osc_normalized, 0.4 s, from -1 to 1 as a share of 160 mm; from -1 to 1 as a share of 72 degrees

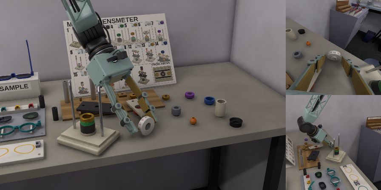R 797 240 33, 3 -70 -71, -100 -4 0, 73. Base. Camera 194 -435 547, 61 67 -42, 74 -67 -1

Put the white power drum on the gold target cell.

[-0.003, -0.013, 0.012, 0.109, 0.007, -0.001, 0.16, 0.000, 0.000, 0.000]
